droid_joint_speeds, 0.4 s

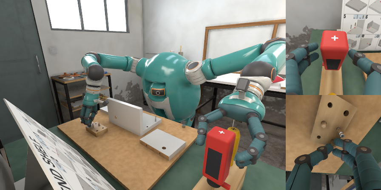R joints 124 40 -87 83 89 -85 43, 591 -43 55, 23 -12 -97, 88 45 15, 0, tips 0 -8 145, 12 9 147, -12 5 145. L joints 85 121 -68 106 -79 20 -80, 584 507 187, 86 -7 -50, -8 -100 0, 61, tips 0 40 145, 12 -39 146, -12 -38 146. Torso joints 390. Base. Camera 874 567 391, -69 -64 -32, -67 74 -3

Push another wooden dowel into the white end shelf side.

[0.00, 0.00, 0.00, 0.00, 0.00, 0.00, 0.00, 1.00, 0.000, 0.000, 0.000, 0.000, -0.003, 0.001, 0.000, -0.004, 0.000, 0.02, 0.01, 0.03, -0.01, 0.04, 0.05, -0.03, 0.42, 0.000, 0.021, 0.000, 0.000, -0.021, 0.000, 0.000, -0.021, 0.000, 0.000, 0.000, 0.000, 0.000]
